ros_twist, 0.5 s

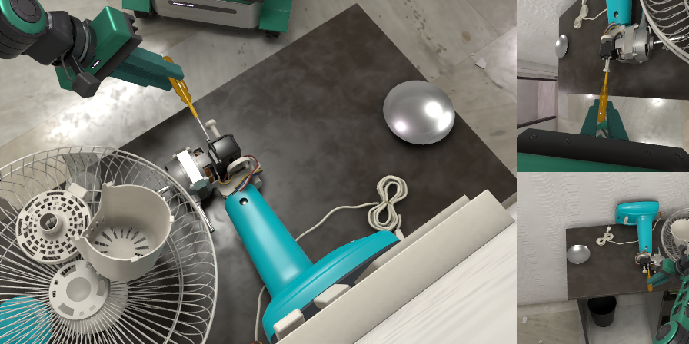R 975 149 90, -27 55 -79, 45 -66 -61, 17. Camera 1404 372 901, -34 -6 -94, -17 98 0

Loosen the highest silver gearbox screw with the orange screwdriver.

twist: {linear: {x: 0.001, y: -0.007, z: -0.008}, angular: {x: 1.02, y: 0.85, z: -0.17}}
gripper: {position: 0.000}
